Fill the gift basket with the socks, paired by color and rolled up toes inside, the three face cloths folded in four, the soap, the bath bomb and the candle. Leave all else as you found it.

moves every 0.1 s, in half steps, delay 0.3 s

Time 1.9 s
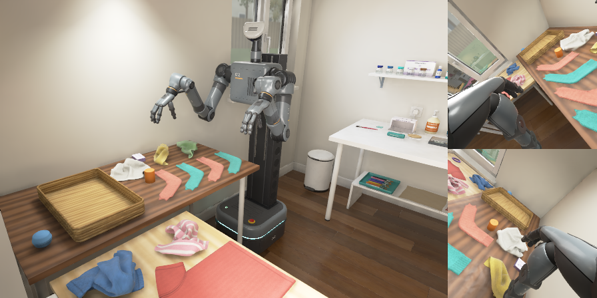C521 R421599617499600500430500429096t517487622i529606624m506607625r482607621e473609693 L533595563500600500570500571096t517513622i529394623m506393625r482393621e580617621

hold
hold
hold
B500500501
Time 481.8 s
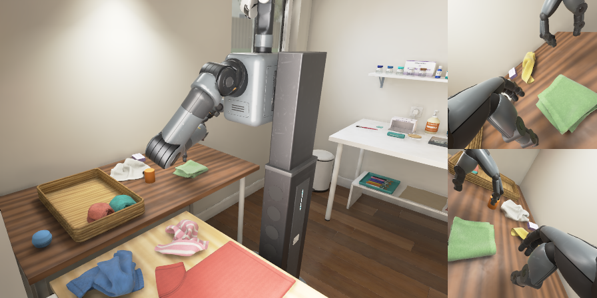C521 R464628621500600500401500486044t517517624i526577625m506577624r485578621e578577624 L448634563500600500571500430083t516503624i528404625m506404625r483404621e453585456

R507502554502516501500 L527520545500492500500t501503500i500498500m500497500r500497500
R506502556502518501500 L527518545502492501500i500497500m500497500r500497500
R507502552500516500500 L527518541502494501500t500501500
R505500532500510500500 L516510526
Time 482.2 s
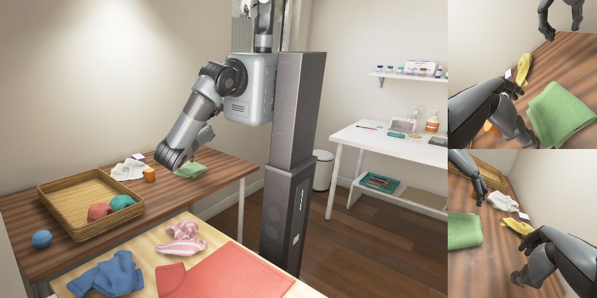C521 R466629633499600500400499499044t517517624i526577625m506577624r485578621e579576624 L454638574499600500575501434090t517507624i528400625m506400625r483400621e457592468

R502500512 L507504509
hold
hold
hold
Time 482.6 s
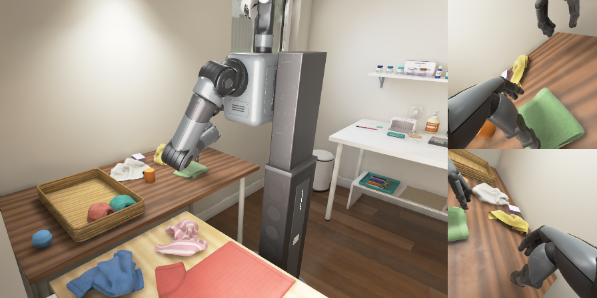C521 R467629641499600500400499507044t517517624i526577625m506577624r485578621e579576625 L458640580499600501577501436093t517508623i529398625m506398625r482398621e460595474

hold
L505518504498498499500t500499500i500501500r500502500
L509536510t500494502i500503501m500501500r500504500e503504514
L510544513t500498500i500501500r500502500
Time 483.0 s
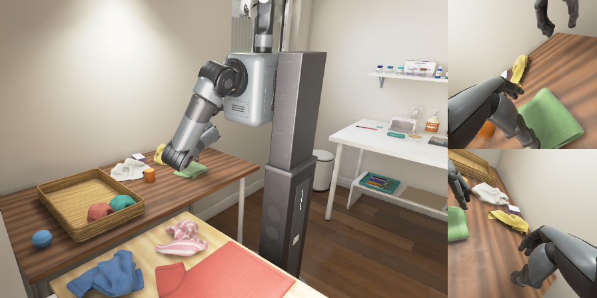C521 R467629641499600500400499507044t517517624i526577625m506577624r485578621e579576625 L458640579499600501577501436093t517508623i529398625m506398625r482398621e460595474

L510540513499500497500t500497501i500501500r500502500
L508530507t500491501i500505501m500502500
L502518501t500500499i500500499m500503500
L501514498t500496500m500501500
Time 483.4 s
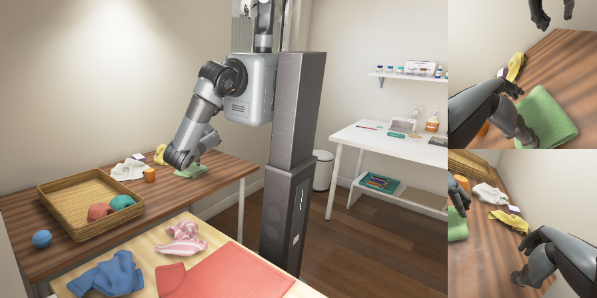C521 R467629641499600500400499507044t517517624i526577625m506577624r485578621e579576625 L460649582500600500578500437087t517504624i528402626m506399625r483401621e462596477

L500514500t500505499i501493498m500501500
Lt499500500r500502500
L500502500t500492501i500497500m500503500r500503500
Lt500502499i500497498m500501500r500499500
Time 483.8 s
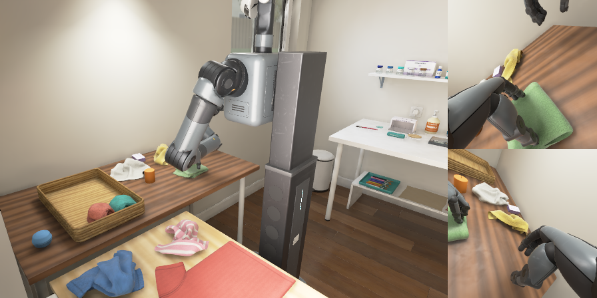C521 R467629641499600500400499507044t517517624i526577625m506577624r485578621e579576625 L461652582500600499578499437080t517501624i528407627m506401625r483402621e462596478

Lt500498500i500497499m500501500r500502500
Lt500493500i500502500m500503500
L500502500r500504500
L500506500t500496500i500502500
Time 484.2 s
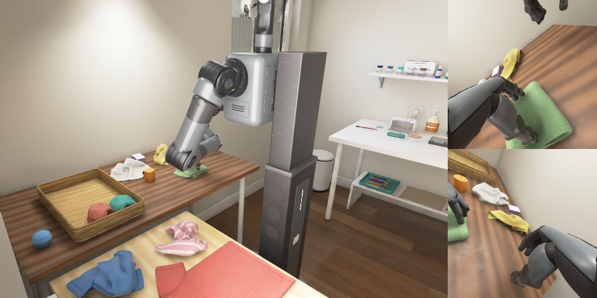C521 R467629641499600500400499507044t517517624i526577625m506577624r485578621e579576625 L461653582500600500578499437081t517500624i528403626m506403625r483403621e463597478

L500508500m500502500r500503500
L500506500t500503499r500503500
L500506500
L500506500t500503500r500502500
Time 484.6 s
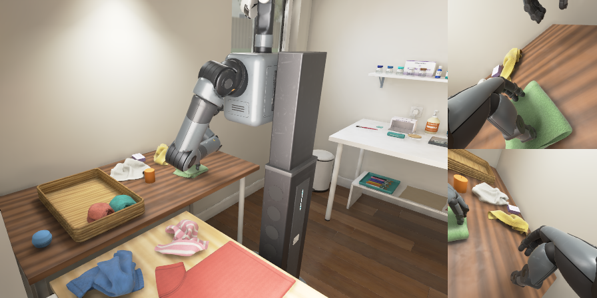C521 R467629641499600500400499507044t517517624i526577625m506577624r485578621e579576625 L461654582500600500578499437071t517493625i528405626m506406625r483407621e463597478

L501506498498500499500t500502500i500500499m500501500r500502500
L501508498
hold
L500506500
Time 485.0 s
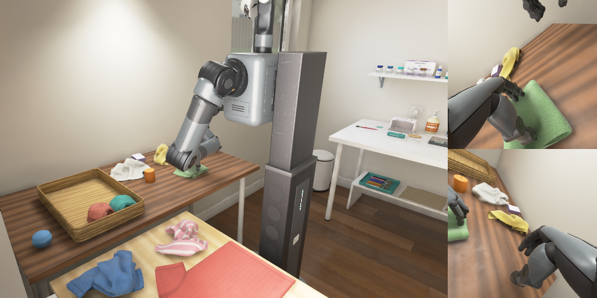C521 R467629641499600500400499507044t517517624i526577625m506577624r485578621e579576625 L461655582500600500578499437074t517496624i528405626m506406625r484409621e463597478

Lt500501500
hold
L501504498r500501500
hold
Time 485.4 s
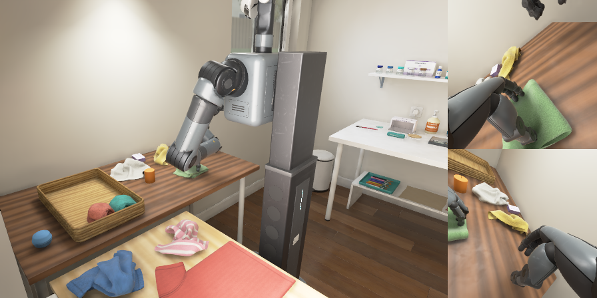C521 R467629641499600500400499507044t517517624i526577625m506577624r485578621e579576625 L461656582500600499578499437074t517496624i528405625m506407625r484410621e463597478

hold
L501506498
Lt500502500r500499500
L503504497t500503500i500501500r500497500
L504506495t500504500i500502500m500499500r500496500
L505506493500500500500t500501500i500503500m500502500r500499500
L507506494t500499500i500502500m500501500r500503500
L507506494t501494500i500504501m500503500
L507508494t501488500i500507501m500504500
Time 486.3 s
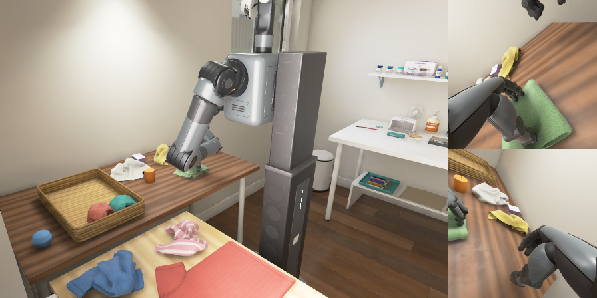C521 R467629641499600500400499507044t517517624i526577625m506577624r485578621e579576625 L461656582500600499578499437075t516497624i528405625m506406625r483409621e464597478

Lt501488500i499508501m500505500r500502500
L504506495500500500500t501489500i499508500m500505500r500503500
L505506493t501491499i499508500m500506500r500505500
L505508493t500492499i499508500m500506500r501506500
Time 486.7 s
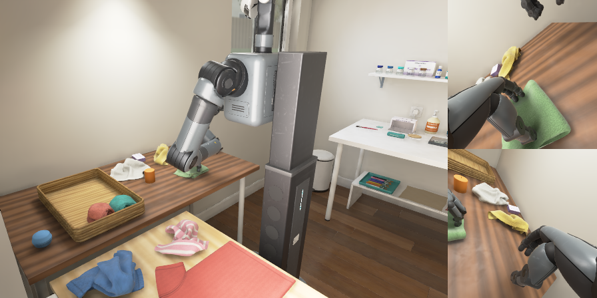C521 R467629641499600500400499507044t517517624i526577625m506577624r485578621e579576625 L462656581500600500578500437066t517491624i528409625m506409624r484411621e464597477

L504508495t500491499i499508500m500507500r501507500
L504506495t500493499i499508499m500507500r501507500
L507506494501500498500m500506500r501507500
Li500505499m500505500r501507500
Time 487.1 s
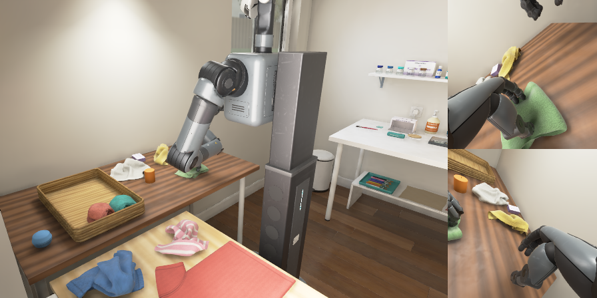C521 R467629641499600500400499507044t517517624i526577625m506577624r485578621e579576625 L463656580499600500578501437050t517482624i527416625m506415624r484416621e465597476

L504506495500500500500t500499500m500504500
L504508495t500501500i500502500m500502500r500502500
L507506494t500504500r500499500
L507506494t500506501r500498500
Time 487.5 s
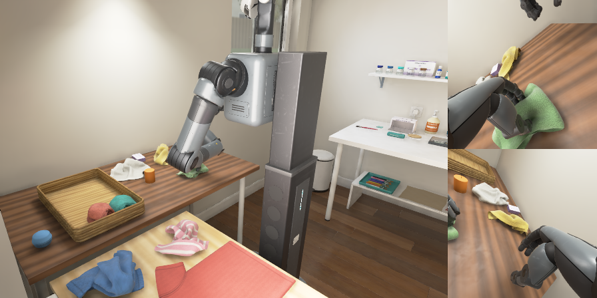C521 R467629641499600500400499507044t517517624i526577625m506577624r485578621e579576625 L464656580500600501578501437039t517477623i526422624m506422624r485423621e465597475

L507508494t500503501i500502500m500502500r500501500
L507508494t500499500i500501500m500500501r500504500
L507506494t500493499i500504500m500502500
L507508494500500500500t501489498i499507499m500503499
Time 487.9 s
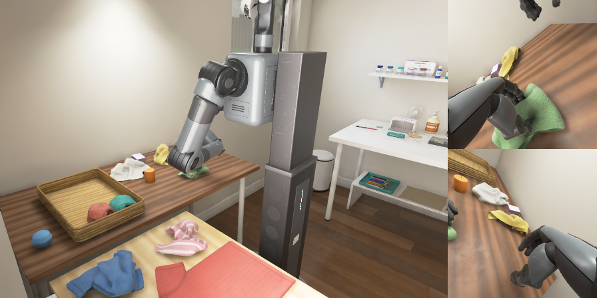C521 R467629641499600500400499507044t517517624i526577625m506577624r485578621e579576625 L464656579499600501578501437040t517479623i526422624m506423624r485424621e465597475

L505508493t501489498m500504499r500502500
L505506493t501490498i499507499m500504499r500502500
L504506495m500504500r500503500
L503506497t500493499i500505500r500503500
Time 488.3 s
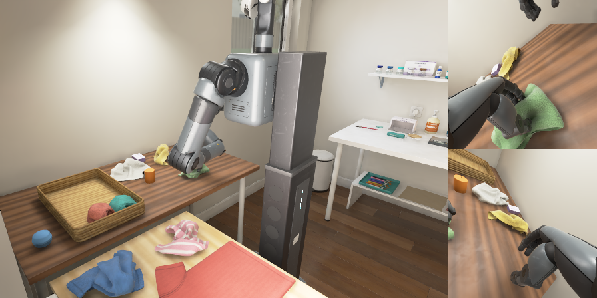C521 R467629641499600500400499507044t517517624i526577625m506577624r485578621e579576625 L465656578499600501578502437035t517476623i526424624m506424624r485427621e466597474

Li500505500m500503500
Lt501493499m500503500r500502500
L501508498t501493499i500506499m500504500r500503500
Lm500504500
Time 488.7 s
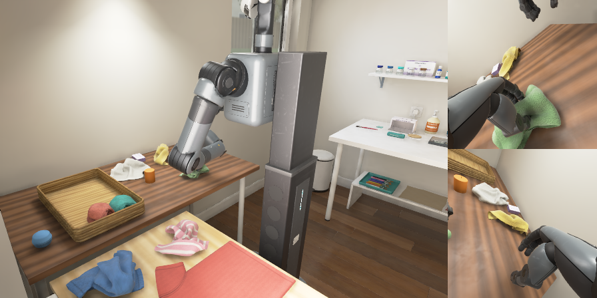C521 R467629641499600500400499507044t517517624i526577625m506577624r485578621e579576625 L466656578498600501578502437026t517470622i526428624m506427624r485430621e466598474

Lt501492499i500506499m500504500r500503500
Lt501492498i500506499m500504499r500503500
L503506499i499507499m500504499
Lt501492498m500505499r500503500
hold
Lt501492498
Lt501491498r500502499
hold
Li500506499
Lr500502500
L501506498i499507499
L501498498m500504500
L503490497t501490497
L503484499m500504499r500503500
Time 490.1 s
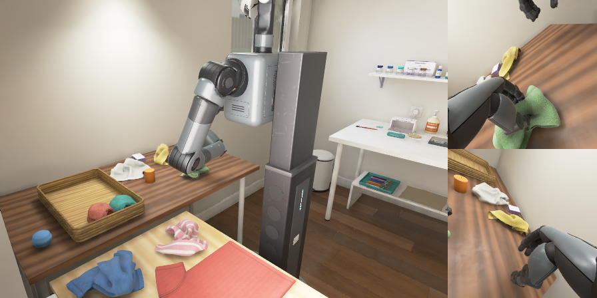C521 R467629641499600500400499507044t517517624i526577625m506577624r485578621e579576625 L466656578499600501578502437021t517469623i526431624m506431624r486434621e466598474

L500480500500502500500i499507498m500504499
L500478500m500504499
L500476500
L498474499
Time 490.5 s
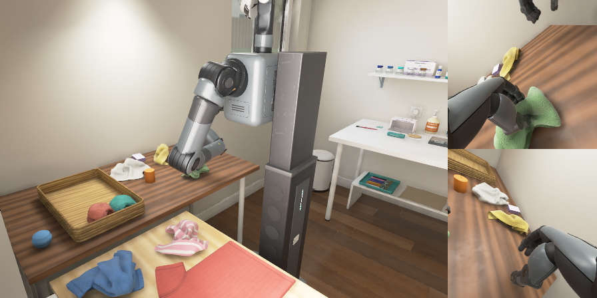C521 R467629641499600500400499507044t517517624i526577625m506577624r485578621e579576625 L466654577499600501578501437020t517468623i525432625m506432624r486435621e466598473

L495470496
L495470496
L495470496
L495468496e487496499
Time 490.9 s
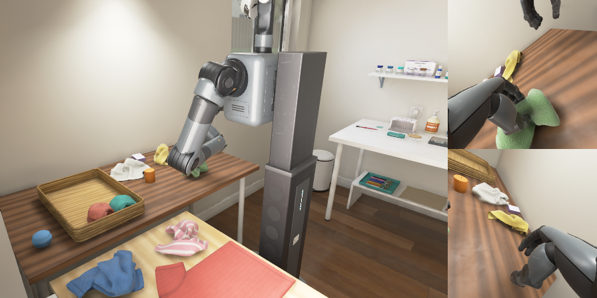C521 R467629641499600500400499507044t517517624i526577625m506577624r485578621e580576625 L466649577499600501577502436019t517468623i525433624m506433624r486436622e465597473

L495470496e487494499
L498482499
hold
L500500500
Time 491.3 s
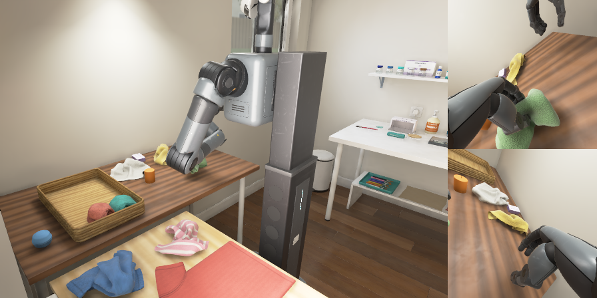C521 R467629641499600500400499507044t517517624i526577625m506577624r485578621e580576625 L465642576499600501577502437019t517468623i525433624m506433624r486436622e464596472

hold
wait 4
L484486487
L466474472
L458468464
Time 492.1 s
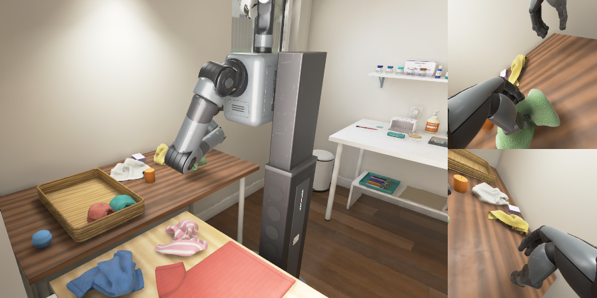C521 R467629641499600500400499507044t517517624i526577625m506577624r485578621e580576625 L464640576499600501577502436019t517468623i525433624m506433624r486436622e463596472

L459468467
L459470467
L459470469
L460470469e478472468
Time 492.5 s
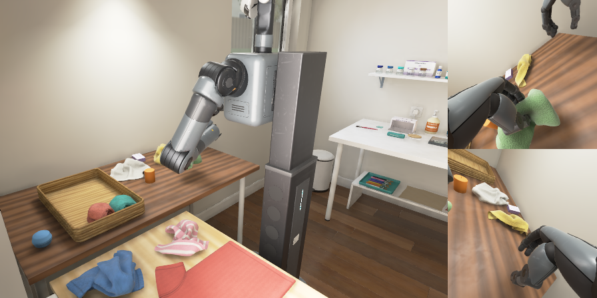C521 R467629641499600500400499507044t517517624i526577625m506577624r485578621e580576625 L457635571499600501577502436019t517468623i525433624m506433624r486436622e461593466

L459470467e477470465
L447478464e481466460
L436488462e482462458
L431492462e483458457
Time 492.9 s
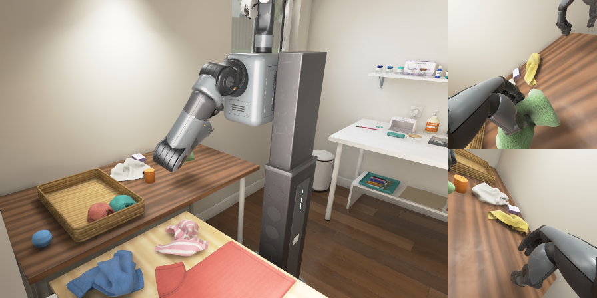C521 R467629641499600500400499507044t517517624i526577625m506577624r485578621e579576625 L449628564499600501577502436019t517468623i525433624m506433624r486436622e457588459

L431492462
L429490461
L429492461
L432492460499502502500
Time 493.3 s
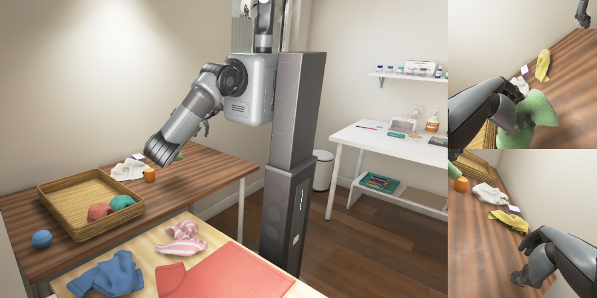C521 R467629641499600500400499507044t517517624i526577625m506577624r485578621e580576625 L435626556499600501577501436019t517468623i525433624m506433624r486436622e453580450

L432492460
L429492461e487452473
L429490461e485450477
L429490461500500500500
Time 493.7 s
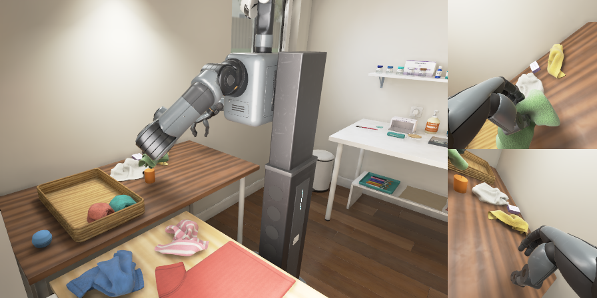C521 R467629641499600500400499507044t517517624i526577625m506577624r485578621e580576625 L420624547499600501577502436019t518468623i525433624m506433624r486436622e450571442

L433494463
L433498469
L433502478500502500500
L432506482
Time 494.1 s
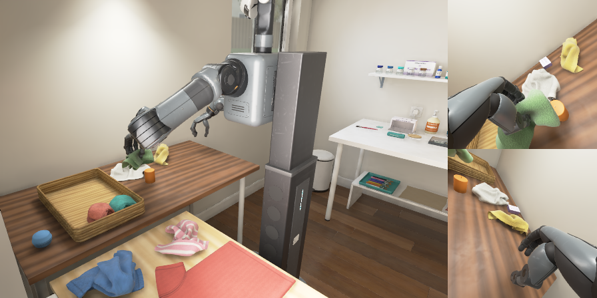C521 R467629641499600500400499507044t517517624i526577625m506577624r485578621e580576625 L402622538499600501576501436019t518468623i525433624m506433624r486436622e447558436

L434506482
L435506481499502502500
L435506481
L435506481502502501500
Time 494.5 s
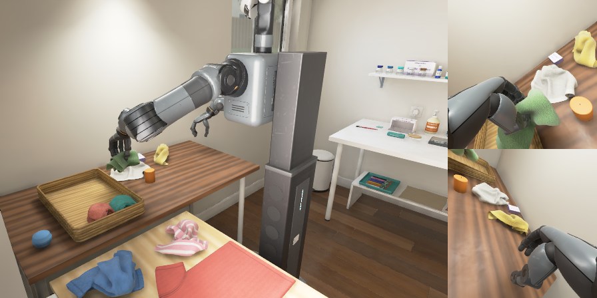C521 R467629641499600500400499507044t517517624i526577625m506577624r485578621e580576625 L390623533499600501576501435019t518468623i525433624m506433624r486436622e445555436

L434506482
L434506482500502500500
L438508482
L452514485
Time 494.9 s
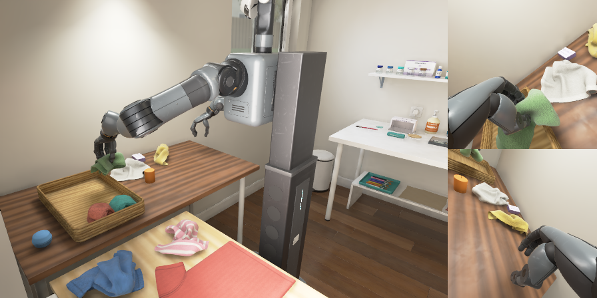C521 R467629641499600500400499507044t517517624i526577625m506577624r485578621e580576625 L373625529499600501575502434019t518468623i525433624m506433624r486436622e441553440

L469522490
L478526491
L480526490
L480526490
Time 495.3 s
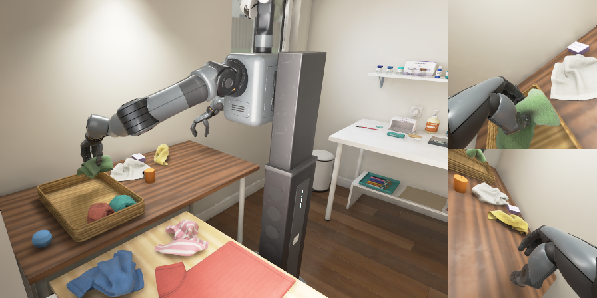C521 R467629641499600500400499507044t517517624i526577625m506577624r485578621e580576625 L363628526499600501574501433019t518468623i525433624m506433624r486436622e438554443

L480526492
L486530497
L496536499
L500538500
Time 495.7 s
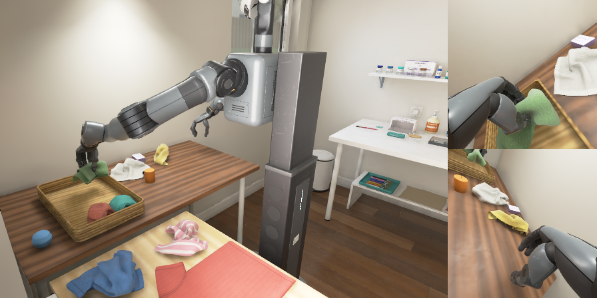C521 R467629641499600500400499507044t517517624i526577625m506577624r485578621e580576625 L359633524499600501574501433019t518468623i525433624m506433624r486436622e437557446

L502538501
L500538500
L500534500
L500520500
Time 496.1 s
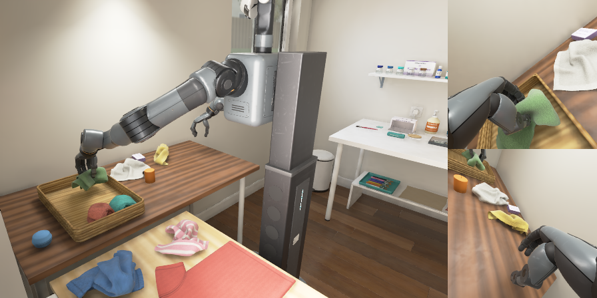C521 R467629641499600500400499507044t517517624i526577625m506577624r485578621e580576625 L358642524499600501574501433019t518468623i525433624m506433624r486436622e438562450

hold
hold
L502500501
hold
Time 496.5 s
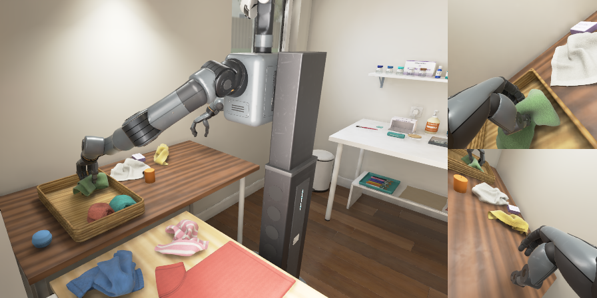C521 R467629641499600500400499507044t517517624i526577625m506577624r485578621e580576625 L358647524499600501574501433019t518468623i525433624m506433624r486436622e438565452

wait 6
L501502498
L501506498
L500510500
L499510502
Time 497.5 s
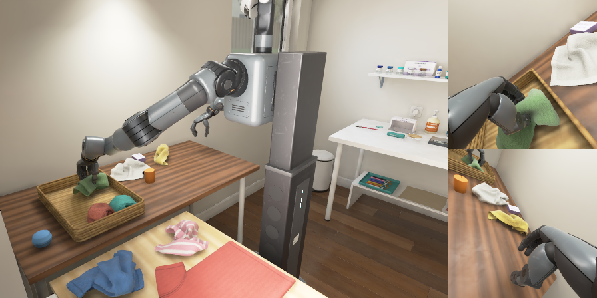C521 R467629641499600500400499507044t517517624i526577625m506577624r485578621e580576625 L358647524499600501574501433019t518468623i525433624m506433624r486436622e438565452

L500510500
L502512501500502500500
L502512501
L500510500
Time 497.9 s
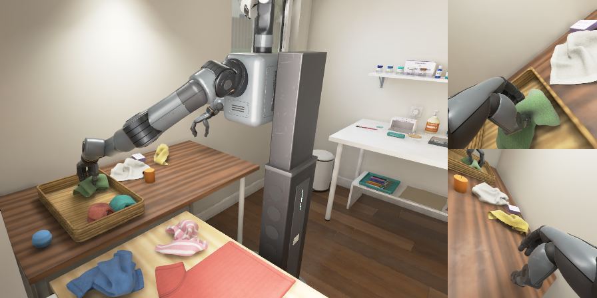C521 R467629641499600500400499507044t517517624i526577625m506577624r485578621e580576625 L358649524499600501574501433019t518468623i525433624m506433624r486436622e438566453

L500510500
L500512500
L500512500
L500510500
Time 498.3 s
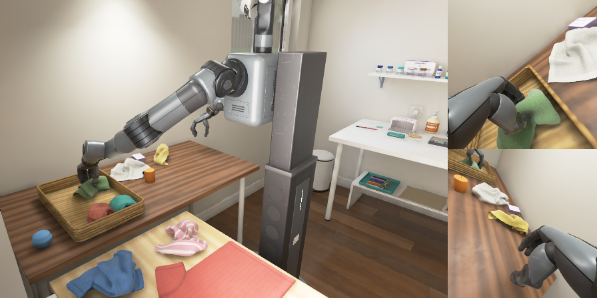C521 R467629641499600500400499507044t517517624i526577625m506577624r485578621e580576625 L358651524499600501574501433019t518468623i525433624m506433624r486436622e438567454

L502510501
L502512501
L500510500
L500500500
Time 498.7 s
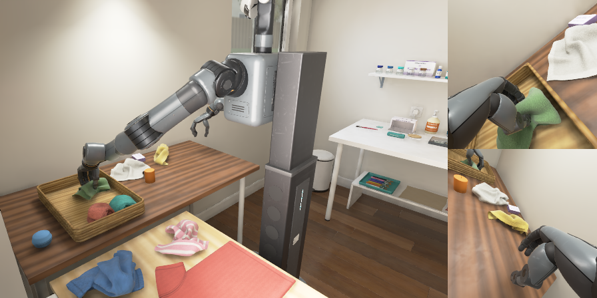C521 R467629641499600500400499507044t517517624i526577625m506577624r485578621e580576625 L358654524499600501574501433019t518468623i525433624m506433624r486436622e438568455

hold
hold
hold
hold
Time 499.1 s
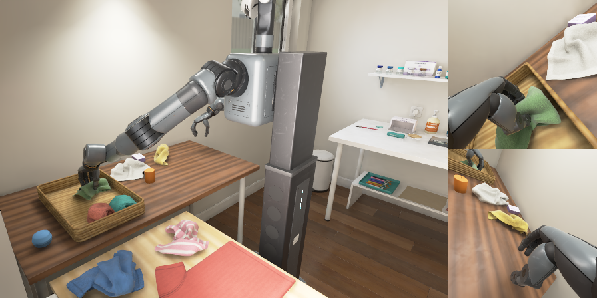C521 R467629641499600500400499507044t517517624i526577625m506577624r485578621e580576625 L358654524499600501574502432019t518468623i525433624m506433624r486437621e438569456

hold
L498502499
L497502501
L497502503t500491498i500505499
L496502505
L496502505t500495499i500503500m500502500r500499500
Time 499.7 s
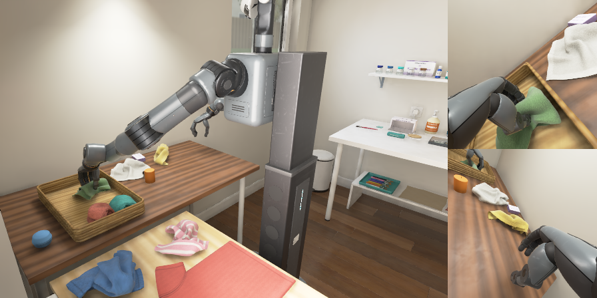C521 R467629641499600500400499507044t517517624i526577625m506577624r485578621e580576625 L358654524499600501574501432019t518468623i525433624m506433624r486437621e438569456

L497502503t499502500i500501500m500499500r500496500
L495502502t499509500i500496500m500496500r499492500
L495502502t499506500i500499500m500498500r500495499
L496502505t499510500i501493500m500493500r499492499
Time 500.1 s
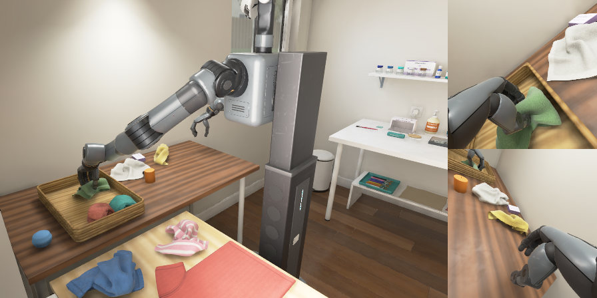C521 R467629641499600500400499507044t517517624i526577625m506577624r485578621e580576625 L357654525499600501574501433019t518469623i525433624m506433624r486437621e438569457

L496500505t499506500i500496500m500496500r500497500
L497500503t500511500i501491500m500491500r499493500
L497502503t500506500i500495500m500495500r500498500
L497502503t500510500i501490500m500490500r499493500
